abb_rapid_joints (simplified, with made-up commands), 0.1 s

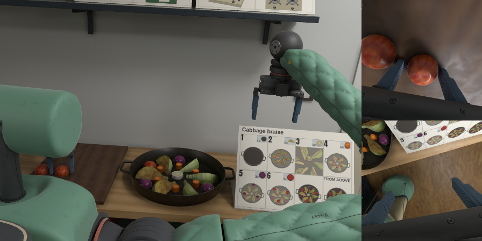R joints 163 77 -128 111 -65 116 -146, 529 -546 380, 0 0 -100, 0 -100 0, 110. L joints 112 50 -115 118 -81 76 78, 680 210 31, 0 0 -100, 24 -97 0, 67. Torso joints 535. Camera -409 -330 705, 93 6 -36, 9 -99 5
T_ROB_R: MoveAbsJ [162.7,77.4,-128.1,110.6,-64.6,116.0,-145.9], v10, fine, tool0;
T_ROB_R: g_MoveTo 110.0;
T_ROB_L: MoveAbsJ [112.5,49.6,-115.3,117.6,-80.8,76.1,77.6], v10, fine, tool0;
T_ROB_L: g_MoveTo 66.6;
Set_torso [535.3];

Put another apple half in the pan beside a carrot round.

T_ROB_L: MoveAbsJ [112.5,49.6,-115.4,117.5,-80.8,76.2,77.6], v10, fine, tool0;
T_ROB_L: g_MoveTo 46.6;
